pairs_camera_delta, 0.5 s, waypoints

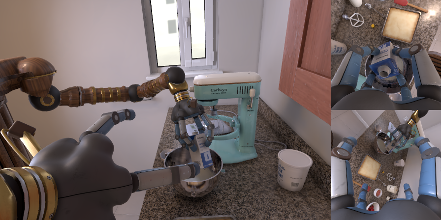R -59 115 337, 33 19 93, 94 -18 -30, 195, tips 0 -110 179, 109 0 179, 0 109 179, -109 0 179. L 124 132 720, 30 94 -13, -57 7 -82, 53, tips 0 37 178, 37 0 178, 0 -36 178, -36 -2 177. Camera 1586, -10 -92 -38

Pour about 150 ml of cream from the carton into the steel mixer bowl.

R: position x=+1 y=+1 z=+0 rotation rx=-0.1 ry=+0.1 rz=+0.0 | L: position x=-2 y=+16 z=-5 rotation rx=-20.2 ry=+3.6 rz=-2.8 grip=-15 thumb thumb_x=+0 thumb_y=-10 thumb_z=-4 index index_x=-15 index_y=+2 index_z=-6 middle middle_x=+1 middle_y=+15 middle_z=-6 ring ring_x=+14 ring_y=-1 ring_z=-6
